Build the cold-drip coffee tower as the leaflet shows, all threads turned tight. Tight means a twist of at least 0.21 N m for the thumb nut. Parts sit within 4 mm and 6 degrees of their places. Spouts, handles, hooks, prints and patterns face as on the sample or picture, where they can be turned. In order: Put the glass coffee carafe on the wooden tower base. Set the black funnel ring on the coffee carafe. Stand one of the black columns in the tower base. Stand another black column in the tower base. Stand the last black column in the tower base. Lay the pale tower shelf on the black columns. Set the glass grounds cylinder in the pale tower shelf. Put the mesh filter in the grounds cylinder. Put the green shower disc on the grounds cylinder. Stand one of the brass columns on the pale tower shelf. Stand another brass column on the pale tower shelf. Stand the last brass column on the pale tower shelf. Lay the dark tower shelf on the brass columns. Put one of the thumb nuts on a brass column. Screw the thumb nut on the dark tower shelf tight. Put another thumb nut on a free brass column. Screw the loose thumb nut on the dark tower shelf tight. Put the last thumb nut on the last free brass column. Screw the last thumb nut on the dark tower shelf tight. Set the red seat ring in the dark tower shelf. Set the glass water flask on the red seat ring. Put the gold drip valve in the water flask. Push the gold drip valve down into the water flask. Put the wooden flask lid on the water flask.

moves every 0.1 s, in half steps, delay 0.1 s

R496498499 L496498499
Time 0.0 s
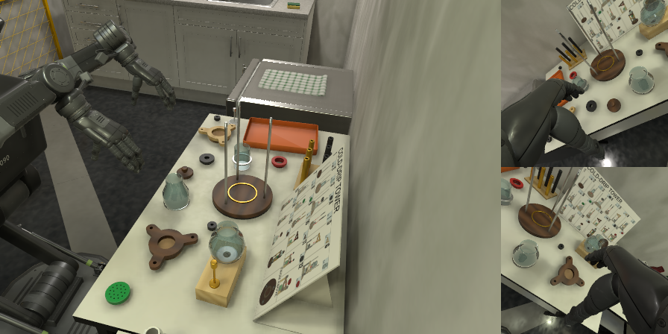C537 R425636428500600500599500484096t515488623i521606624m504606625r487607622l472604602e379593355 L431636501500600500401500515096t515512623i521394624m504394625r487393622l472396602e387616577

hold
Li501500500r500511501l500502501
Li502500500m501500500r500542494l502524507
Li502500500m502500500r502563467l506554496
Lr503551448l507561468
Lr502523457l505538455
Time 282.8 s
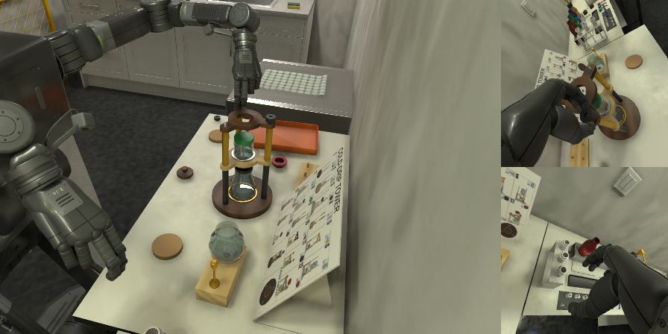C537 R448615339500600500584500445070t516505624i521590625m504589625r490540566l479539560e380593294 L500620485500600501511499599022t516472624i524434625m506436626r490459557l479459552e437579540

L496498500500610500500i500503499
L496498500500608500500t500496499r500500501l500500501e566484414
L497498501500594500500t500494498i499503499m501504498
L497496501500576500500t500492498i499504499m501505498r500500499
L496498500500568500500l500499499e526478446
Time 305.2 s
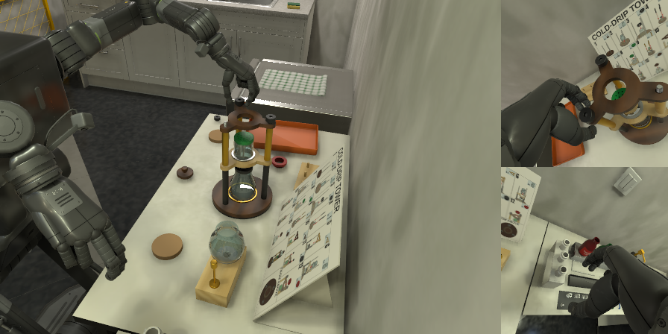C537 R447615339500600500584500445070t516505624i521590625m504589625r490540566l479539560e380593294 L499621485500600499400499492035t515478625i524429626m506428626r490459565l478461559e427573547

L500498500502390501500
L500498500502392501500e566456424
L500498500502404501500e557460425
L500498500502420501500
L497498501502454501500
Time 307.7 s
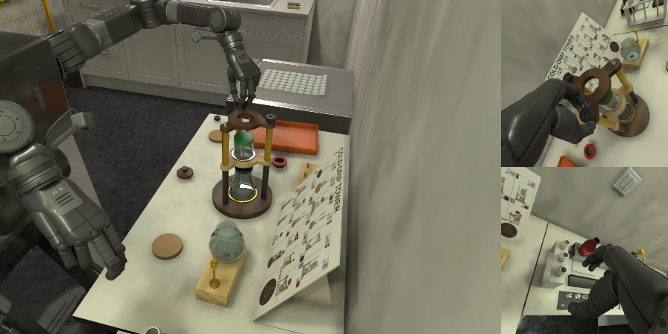C537 R447615339500600500584500445070t516505624i521590625m504589625r490540566l479539560e380593294 L499621485500600501455499589021t516471624i524434625m506435625r490460560l479461555e426579549

L499496497500606500500t499490498i499506499m500504499l500500498
L499496497500608500500t499492498i500505499r500499497l500499498
L499496497500610500500
L496498499500612500500m500503499l500499499e575494417
L496498499500610500500t498493498i499504499r499499499l500499499e566486414
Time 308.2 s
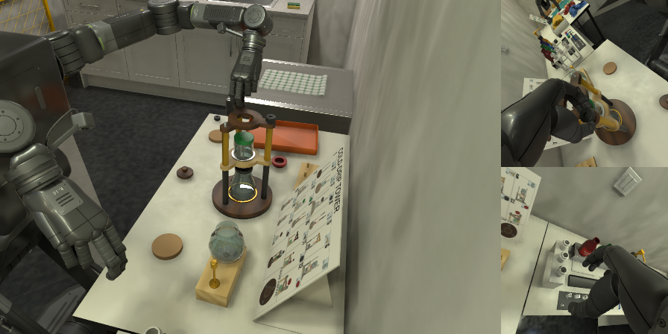C537 R448615339500600500584500445070t516505624i521590625m504589625r490540566l479539560e380593294 L500621485501600500548500588022t516471624i524434625m506435625r491459557l479460552e444578533

L496496499502594501500t498495499i499503499m500502499r499498500
L496496499502576501500r499499501l500499500
L496498500503568499500l500500501e526478446
L496498500503566499500e519450443
L496496500503568499500t500495499r500500501l501501501e513432436
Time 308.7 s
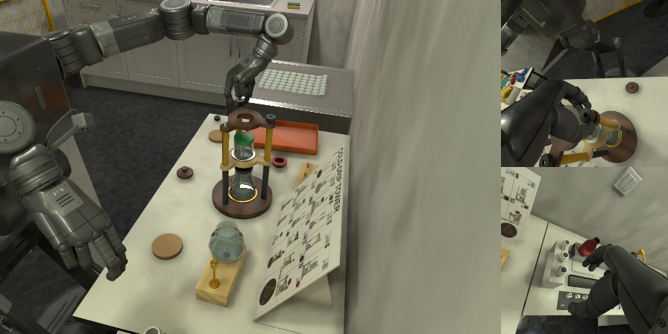C537 R448615339500600500584500445070t516505624i521590625m504589625r490540566l479539560e380593294 L500621485501600499594500534022t514472624i524434625m506435625r489458557l478459552e453572516

L497496501502556501500i500502500m500501500l501501501e506444444
L497496503502530501500r500501501
Lt500495499r500501501l500500501
Lt500496499
Lr500500501l500500501
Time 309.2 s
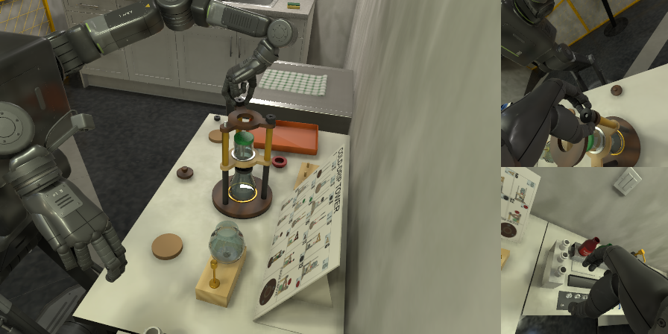C537 R448615338500600500584500445070t516505624i521590625m504589625r490540566l479539560e380593294 L499621485500600500600500509022t515472625i524434626m506435625r490459559l478460553e454565509

Lt500497499i500501499m500500499
Lt500499500i500501500m501500500
L497498501500496500500t501500500i500499500m500499500r500500499l500500499
L497498501500472500500t500501500i500498500
L497498501500444500500t500501500i500497500m500498500e491518535
L497500501500418500500t500502500i500497500m500497500
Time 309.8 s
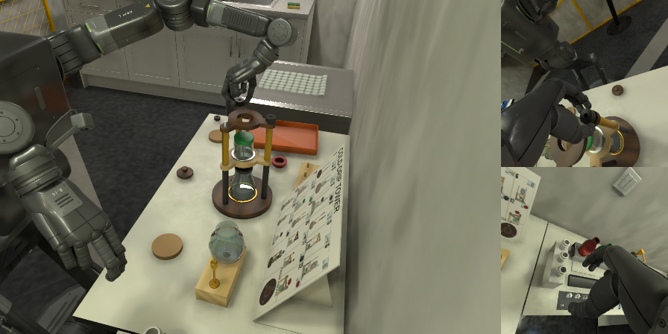C537 R448615338500600500584500445070t516505624i521590625m504589625r490540566l479539560e380593294 L499621485500600500597500523026t514474625i524433625m506434625r490458559l478460553e453567513

L497500501501400498500t501505500i500495500m500495500r500500501l501500501e466526581
L497498503499392497500i500497500r500501504
L497496503498388499500t501503500m500497500r500501505l500500502e438526599
L497496501498388499500r500501505
L498496499498390499500t500499500r500501503l500500502
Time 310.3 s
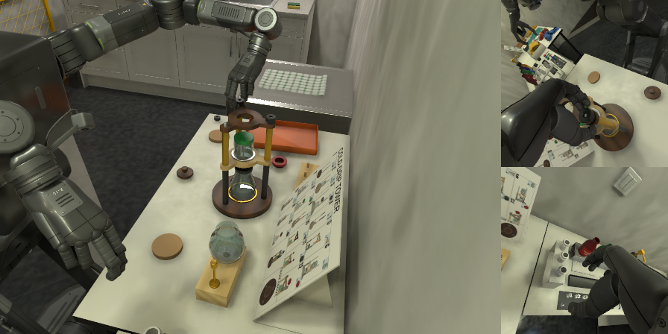C537 R448615339500600500584500445070t516505624i521590625m504589625r490540566l479539560e380593294 L499621485500600501541499591035t515479625i524428625m506429625r490460563l478460555e440572536

L497496497499392497500r500500502
L497496497501394498500l501500502e429506559
L497496497498400499500
L499496497498408499500r500500501l500500502
L499498497500410500500e467496520
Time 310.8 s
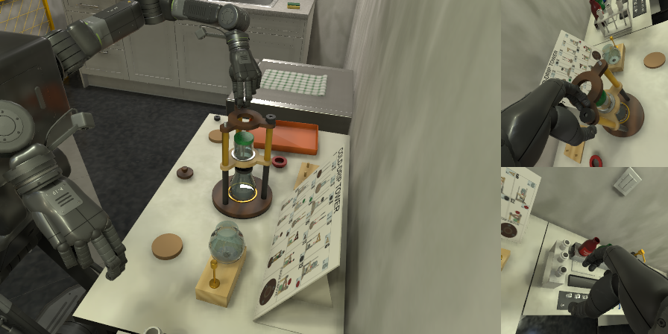C537 R447615339500600500584500445070t516505624i521590625m504589625r490540566l479539560e380593294 L499621485500600501450499586035t515478625i524428625m506428625r490460566l479460557e424575549

L499498497500412500500e481500512
L498498499500414500500e496510505
L498498499500412500500l501501501e510510497
L500498500500406500500e528502483
L501498498500402500500
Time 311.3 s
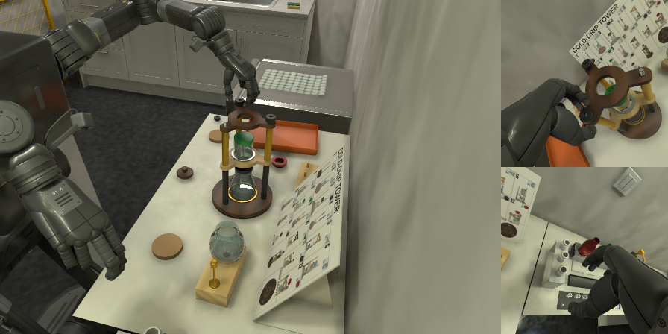C537 R447615339500600500584500445070t516505624i521590625m504589625r490540566l479539560e380593294 L499621485499600500403499525035t515478625i524428625m506428625r490460566l478460559e424575549

L501498498500394500500
L501496498503396499500
L500498500503408499500
L500498500502432501500e541470451
L499500502502466501500
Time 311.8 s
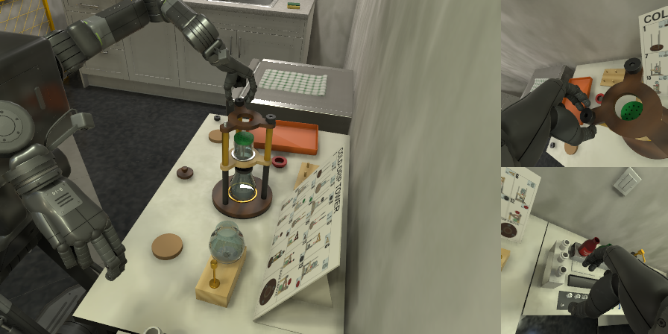C537 R448615338500600500584500445070t516505624i521590625m504589625r490540566l479539560e380593294 L499621485500600500418500442035t515478625i524428625m506428625r490460566l479461559e437568537

L497498501
hold
hold
Lt500497500i500502500m500502500
Lt500494500i500505500m500504500
